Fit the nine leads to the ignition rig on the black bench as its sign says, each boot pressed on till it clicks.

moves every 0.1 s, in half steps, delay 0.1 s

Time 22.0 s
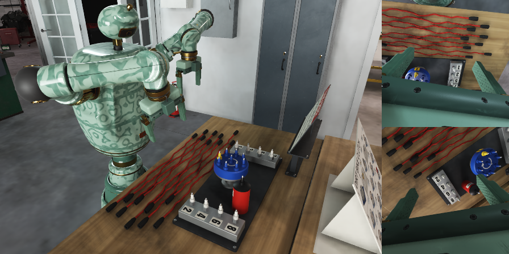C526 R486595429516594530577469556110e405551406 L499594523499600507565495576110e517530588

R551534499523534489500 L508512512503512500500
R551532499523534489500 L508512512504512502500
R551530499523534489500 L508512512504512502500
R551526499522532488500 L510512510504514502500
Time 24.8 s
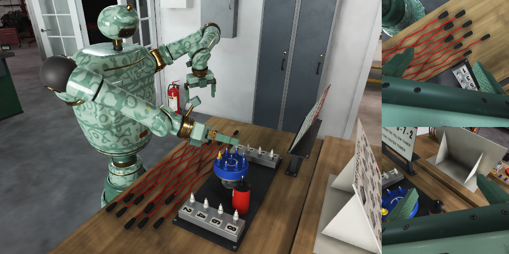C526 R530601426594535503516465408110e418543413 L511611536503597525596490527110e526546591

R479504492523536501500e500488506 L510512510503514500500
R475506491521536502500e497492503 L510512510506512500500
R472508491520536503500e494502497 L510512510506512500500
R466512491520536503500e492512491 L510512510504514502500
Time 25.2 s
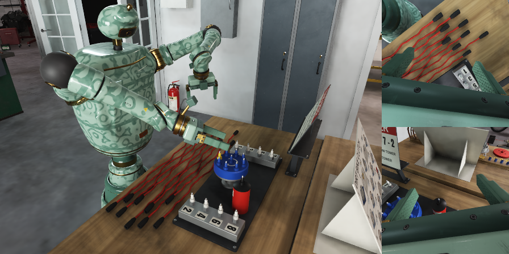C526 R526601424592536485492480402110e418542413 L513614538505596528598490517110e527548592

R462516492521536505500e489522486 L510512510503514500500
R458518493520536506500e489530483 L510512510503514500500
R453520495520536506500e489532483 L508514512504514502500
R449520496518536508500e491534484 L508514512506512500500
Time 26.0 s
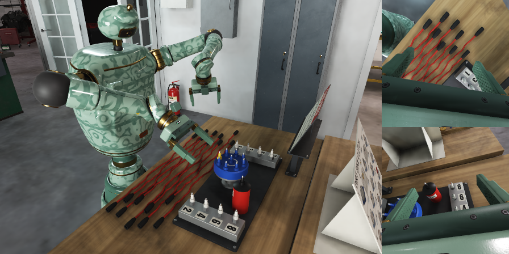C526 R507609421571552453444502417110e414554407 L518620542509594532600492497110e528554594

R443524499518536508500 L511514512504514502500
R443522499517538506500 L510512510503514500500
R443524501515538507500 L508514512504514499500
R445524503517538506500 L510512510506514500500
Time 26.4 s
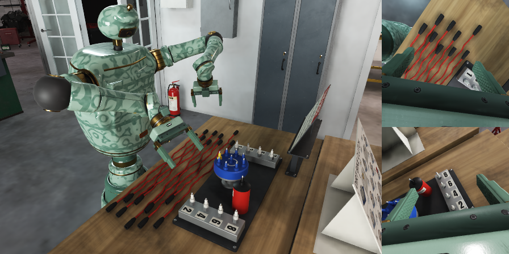C526 R495615421555562444424508435110e415554408 L520623544512593534599493487110e529556595

R446522501517538506500 L511512512504512502500
R449522501517538506500 L510512510504512502500
R449524504515538505500 L510512510504514502500
R450524506517538503500e507494504 L510512510506514500500
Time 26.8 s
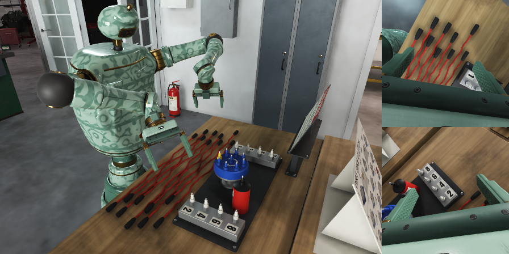C526 R484620421536571439410511459110e416552409 L522625547514592536597494477110e530559596

R453522506517538503500e501504499 L510512510503512500500
R453522506515538505500e504506499 L508512509503512500500
R455522507515538505500 L508512509503512500500
R457520510515538505500 L508512509504512502500
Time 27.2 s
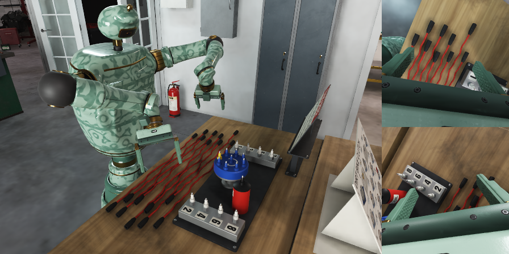C526 R474625422518578441402512486110e417552409 L524628548517591537595496468110e530562597

R457522510515540505500 L510512510504512502500
R460520510513538505500 L511510509504512502500
R460518510513538505500 L508510509503512500500
R461516512511538506500e497512494 L508510509504512499500
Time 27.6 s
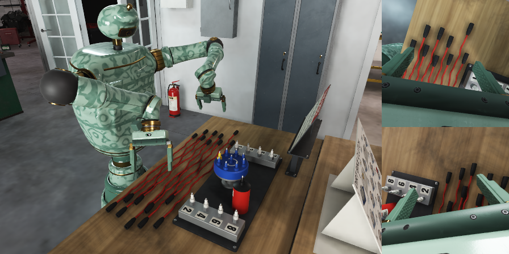C526 R466629424500585447401509514110e418551409 L526631550519591538592498460110e530564598

R460516513511538506500e497516494 L508512509506512500500
R463516513511538506500e500512497 L508512509504512502500
R469512510508534506500 L507508507503510500500
R474510511507526504500 L504506507503508500500
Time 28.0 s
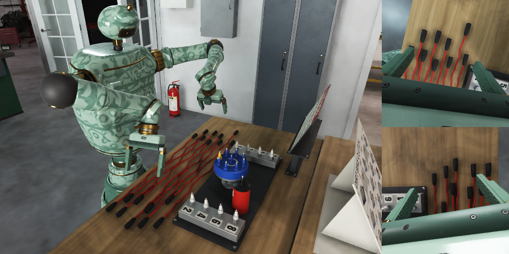C526 R458633427483588456409503541110e417553409 L528633552522589539588499452110e530567599

R483506508506518503500e497508497 L504506504
R491502503 L503502503500502500500
L500500500
hold
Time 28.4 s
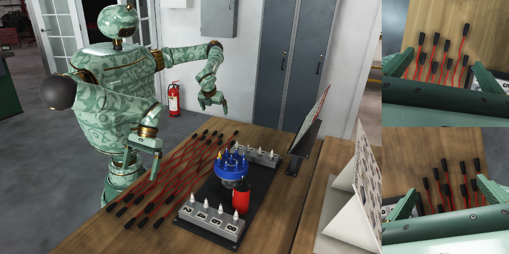C526 R455634428477589461414500551110e417554408 L529634553523589539586500449110e530567600

hold
R507518490497500503460 L511514495501502499460
R516536479494500503460 L526532489503504497460
R526554470493500504460 L540550484506504494460
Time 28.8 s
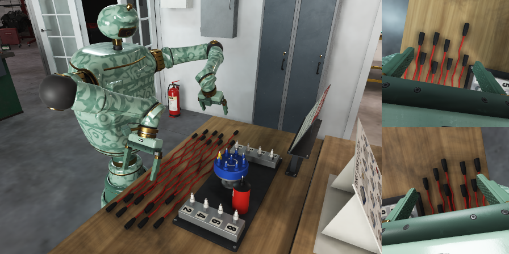C526 R456636427476588460414500551089e419556408 L530636552524589539586500449086e531570598

R532562464493500504482e530556499 L547560480506506492485
R536572460491502505500e533574499 L553568477506506492500e505562470
R536576457490502504500 L556570477506508492500
R535572461491500503500 L551568479506506492500
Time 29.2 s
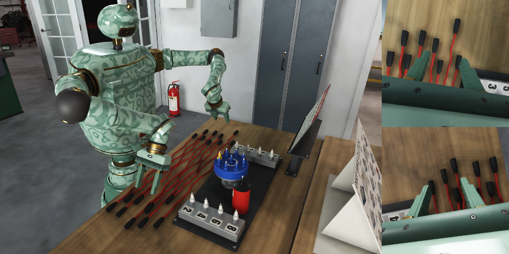C526 R463650419472585456415499552056e427569409 L540649548529585543584499446056e532582592

R531560465491500503500 L546556481506506492500
R522544474494500503500 L533542485
R516532482 L523530489502504496500
R509516492 L513516496
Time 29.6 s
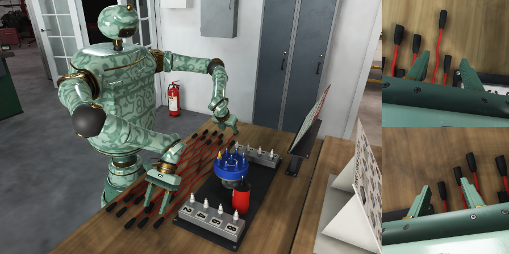C526 R469662412469582452415499553056e432577411 L549660545534582545582498443056e531589587

R503504497499500499500 L504506499500502497500
hold
hold
R501508499500498500471 L503512497500502500471
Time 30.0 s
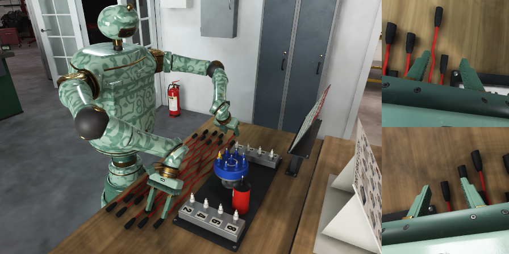C526 R470663412470582451415500553056e432578411 L550661544536582545581497442056e531590586

R504518499 L506528494
R506526497500498500500 L506538494
R506528497 L507540496499500499500
R501528499 L504536499
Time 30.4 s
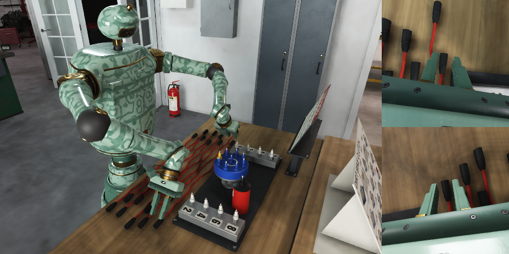C526 R471667411470582451415500552027e434581412 L551667543536582545581497441027e530595585

R500526500 L501530499
R499524501 L500524497
R500522500 L500522500
R500516500 L500516500
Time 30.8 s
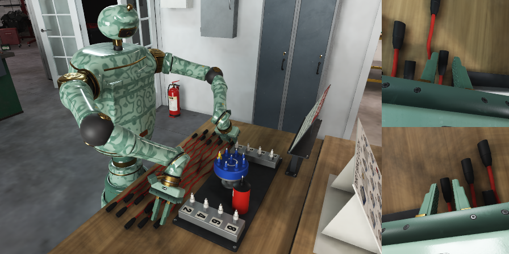C526 R471673411470582451414500552027e435585413 L552674543536582545581496441027e529598583

R499510501 L500510500
hold
hold
R499504501501500501473 L499506501499500501473
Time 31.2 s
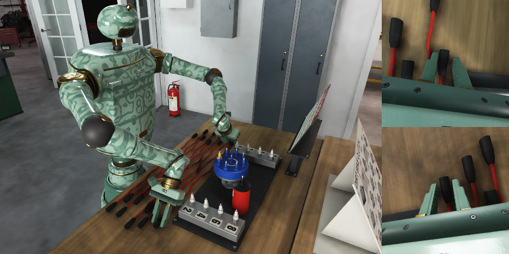C526 R471674411471582451414501552027e435586413 L552675543536582545581496441027e529599583

hold
hold
hold
hold
hold
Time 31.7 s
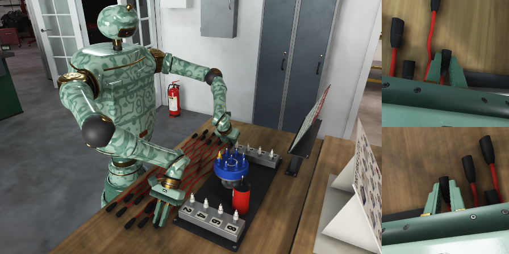C526 R471674411470582451414500552016e435586413 L552675543536582545581497441016e529599583

R501480504 L496480496
R504456510503500497500 L490454490497500500500
R507432513507504490500 L484430480489498503500
R502430514513508485500 L474422472481494507500
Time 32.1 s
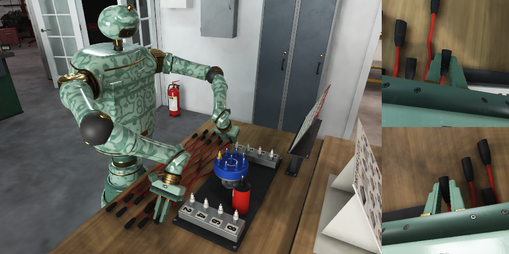C526 R472666412472584453415502552016e433580412 L550667541535584542581495442016e530594585

R500444508519510479500 L471434467471492511500
R497464503522512474500 L470452465469490513500
R497474500523514469500 L473462465466490513500
R497474500523514469500 L473464465463488513500
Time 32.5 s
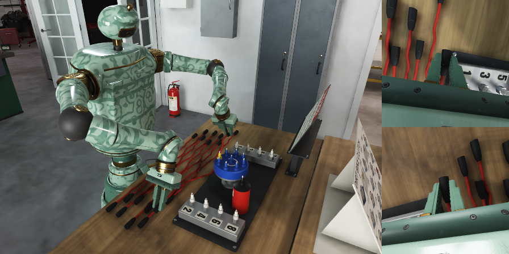C526 R472657413485593468420508560016e419575405 L544656534526593525585490449016e531588590

R496474501525512471500 L473464465463488513500
R496474501525512471500 L473462465464490515500
R497474500525512471500 L474462464464490515500
R499474499523514469500 L474462464464490512500
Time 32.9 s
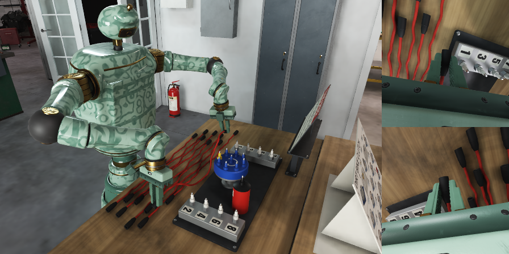C526 R471652413503599485428513568016e403575402 L539648526516599501590486459016e531587597

R499474501523514469500 L473462465464490512500
R497472500525512471500 L474460467463490513500
R497470500525512471500 L475460465464490515500
R497470500525512471500 L474460464464490515500
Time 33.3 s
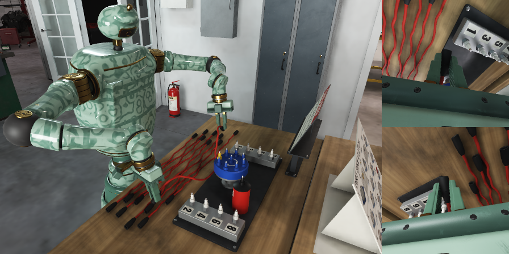C526 R471646413523597501438514577016e388577401 L534641519508597477594485470016e529588603

R501470499523514469500 L476458463463490513500
R507472499523514469500 L480458458464490512500
R523476498523512469500 L490462446464490512500
R543480493523512472500 L505466432463490513500
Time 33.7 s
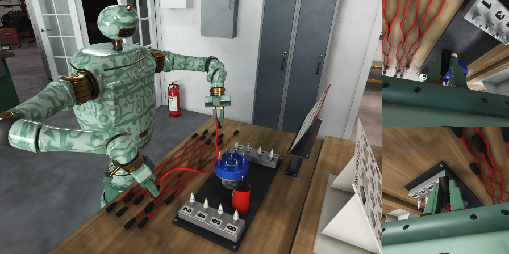C526 R473640413544589514449513585016e377578403 L530632510503589454597487481016e528590607

R570488489522512474500 L522474413466490513500
R594494488519512474500 L539480399469490510500
R605502489516510476500e574508491 L550488392473492509500
R609506487515508481500 L554494394476492506500
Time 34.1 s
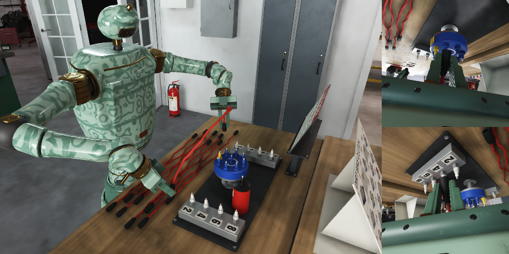C526 R490639411560577522457508590016e386580402 L537628490499577436599493490016e529595596

R611508489512508483500 L555496395479492507500
R609512493512508483500 L552500395479492507500
R602514503513508482500 L539506399479492507500
R592518512515508481500 L522512407477492505500
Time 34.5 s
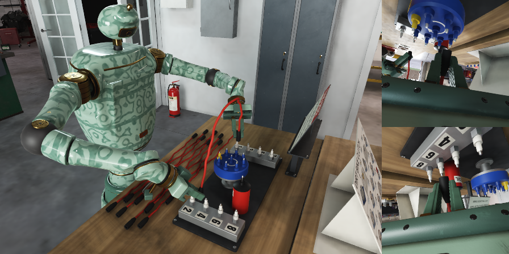C526 R512641409570567526463503593016e404586403 L547628468498566425600497495016e528601578

R570516516512508483500 L508514429480494505500
R549512517509506486500 L501512452484494504500
R525506512 L499506476
hold
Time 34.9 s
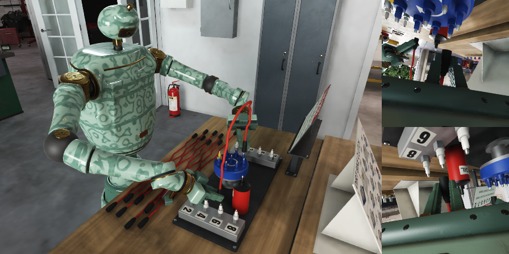C526 R524644412577558527467500594016e412592405 L548631457500557418600500499016e525605570

L499500499
hold
hold
L499498501
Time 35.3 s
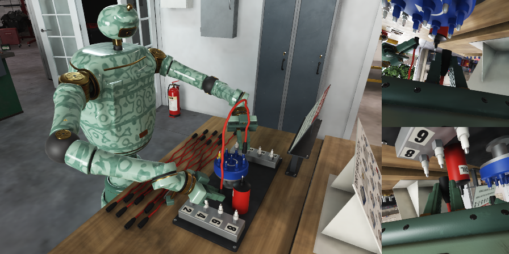C526 R524644412577558527467500594016e412593405 L548631457500557418600500499016e525605570

hold
hold
hold
hold
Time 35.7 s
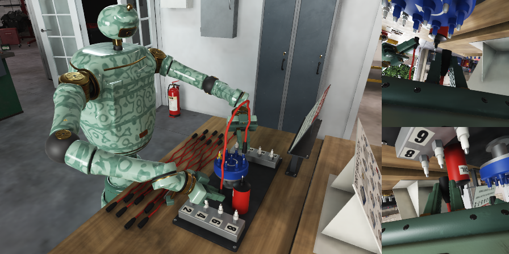C526 R524644412577558527466500594016e412592405 L548631457500557418600500499016e525605570

hold
hold
hold
hold
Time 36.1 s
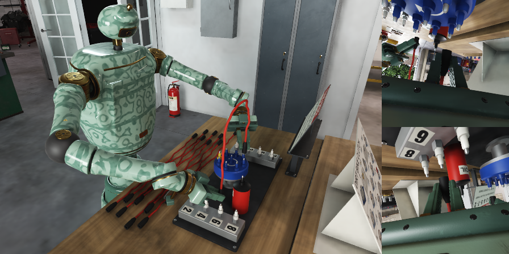C526 R524644412577558527466500594016e412592405 L548631457500557418600500499016e525605570

hold
R499500501 L500500500
R500506503 L499510499
R503514503 L499522499
R503522503 L499530499
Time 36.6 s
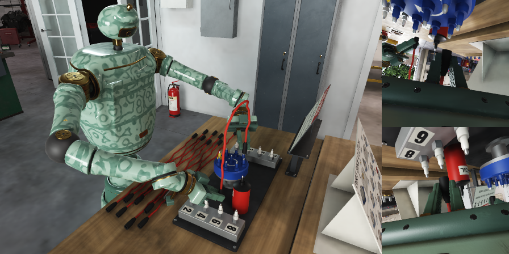C526 R524645412577558527466500594016e412593405 L548632456500557418600500499016e525606569

R500522503 L500530500
R499522501 L500528500
R499520499 L500524500
R499514499
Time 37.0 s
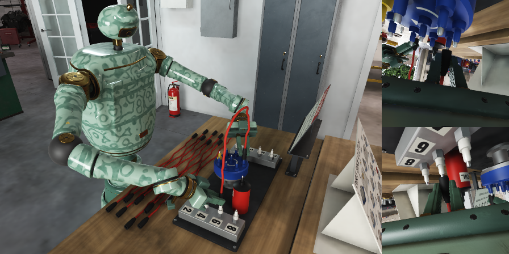C526 R524650412577558527466500594016e413597406 L548639456500557418600500499016e523609569

L499504501
hold
hold
R499510501499500501500e506496500 L499510501
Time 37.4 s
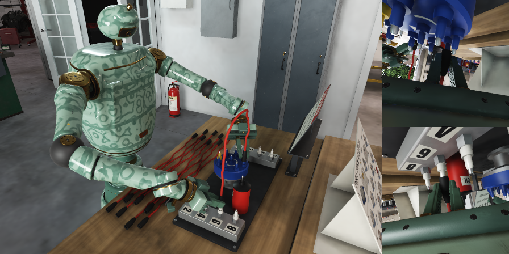C526 R524651412577558527466500594016e413597407 L548640456500557418600500499016e523610569

R499520501498500504500 L499522501503500500500
R499528501 L500530500506500500500
R499536501500500506500 L500536500
R499536501498500507500 L500536500507500502500
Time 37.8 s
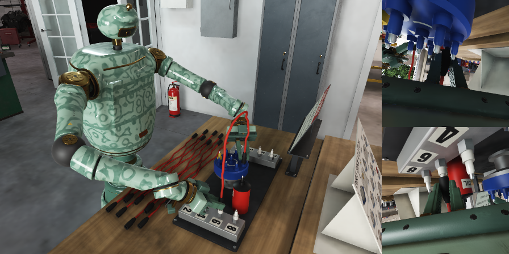C526 R524653412577558526467501594016e414598407 L548642456500557418600499500016e522611568

R499542501 L500544500510500502500
R499544501 L500544500
hold
R499522501500498506500 L500522500507502502500
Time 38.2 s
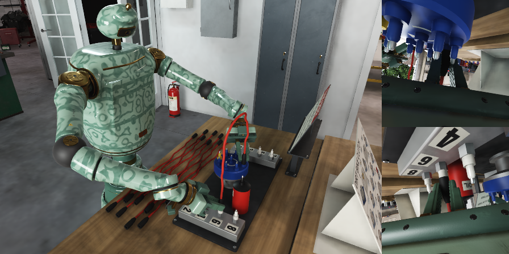C526 R524654412578557526468501595016e415599408 L548643456501557418600499500016e522611567

R499506501501498504500 L499508501504502502500
R499498501501498501500 L500498503501502501500
R499490501 L500492503
L500490503
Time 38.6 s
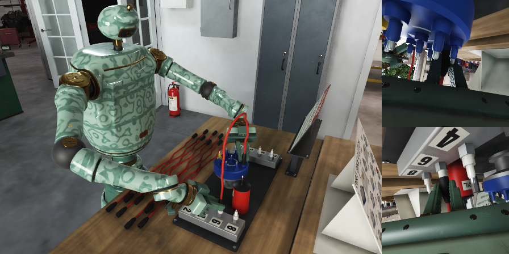C526 R524654412577558527467500594016e414599407 L548643456500557418600500499016e522612568

hold
hold
hold
R499490501500500497510 L500490503497500500510
R499490501500500497508 L500490503497500500508
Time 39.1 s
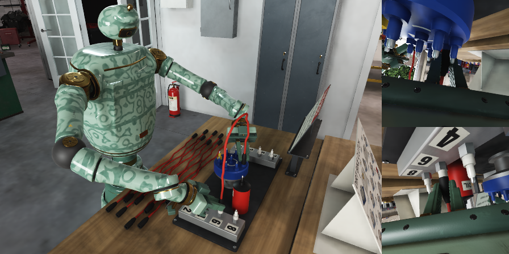C526 R524654412577558527466500594016e414599407 L548643456499557418600500499021e522611568

hold
L497502503
hold
hold
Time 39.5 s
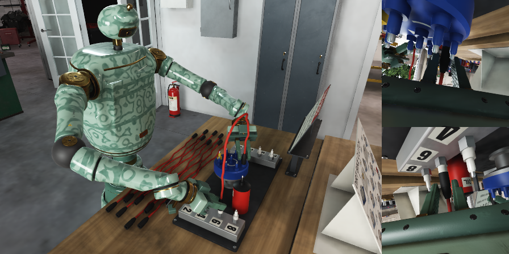C526 R524652412577557527467501594024e414598407 L548642456499557418600500499024e522611568

R492500500 L498498507
R473486492 L499484525
R452472487499500501500 L497472549501500499500
R431464488496498507500 L491464569506502497500
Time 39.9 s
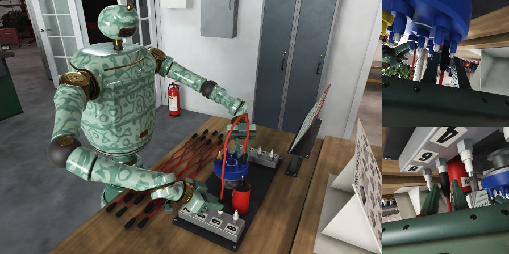C526 R519650410577558527467501594024e408596405 L548639461500557418600500499024e524610574

R424464495491494514500e440444480 L481468579516504496500
R423472506484490521500e454434483 L468478580527508494500
R426482518479488528500e462442489 L460488577534510490500
R426486521477488531500e469450494 L457496574537512490500
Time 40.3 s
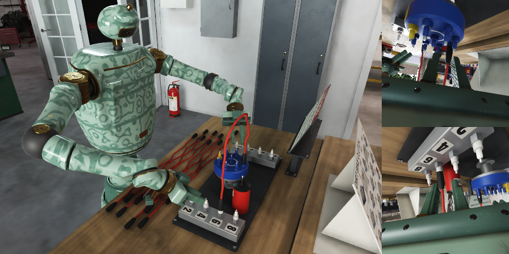C526 R504644411568570524461506592024e398584402 L543634477500570428600495495024e528603587

R425486519477486531500 L457496574537512490500
R426484518477486531500 L458494575537512490500
R427486519476486533500 L460496577540510490500
R433488519476488533500 L465498577540510490500
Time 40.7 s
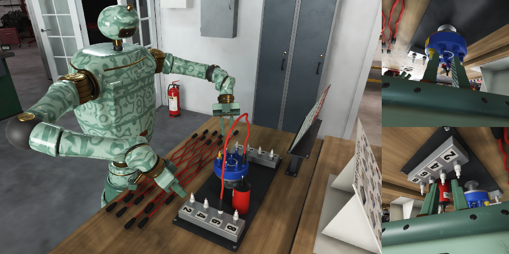C526 R489641415549586516451512587024e392577401 L534633492501586448598490485024e530594592

R439494520475488532540 L472502578540512490540
R447500523475486532540 L484510582539512488540
R457506524476486533540 L495518585537510490531
R470514526476486533516 L509526588538510491500
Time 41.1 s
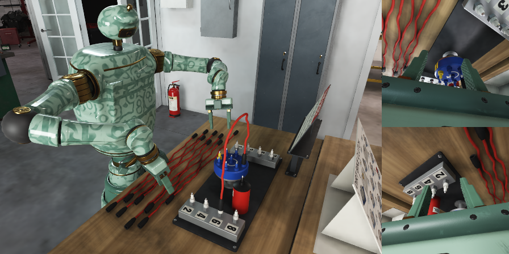C526 R478641420528596504441514580064e393573401 L531635509505596472596487475070e531587596

R481520526475488532500 L520532591540510490500
R491528528477488531500 L531540594540510490500
R498532530477488531500 L541544596539512488500
R502536531477486531500 L547548596537512490500
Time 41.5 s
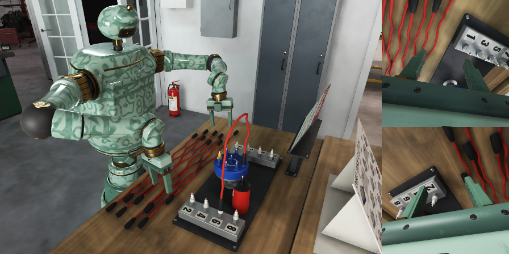C526 R475647425507599489431513572070e408570403 L537643528511599498593489464070e530585601

R505536531477486531500e607490531 L550550596537510490500
R505536531477488531500 L550550596539508488500
R505536531475488529500 L550548596539510488500
R505536531475488529500 L551548598539510488500
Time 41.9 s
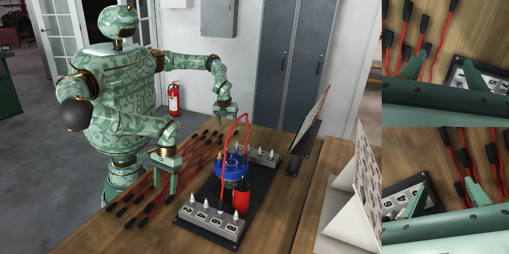C526 R476655432487595471423509563070e430569410 L547653548519595523589493455070e529587606

R506532530478488529500 L548546595536510488500
R505528528479488528500 L544542587533510488500
R505526526482490522500 L539536576530508491500
R504520518485492517500 L531526556523506492500
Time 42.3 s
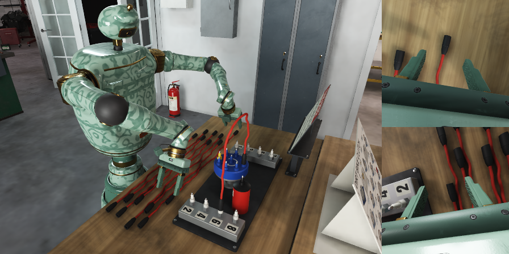C526 R477661437473586456417502556070e448573423 L556662566528586543585498448070e527590609

R503512511491494511500 L519518537514504495500
R500506506 L509506519507502496500
R500500503499500501500
hold
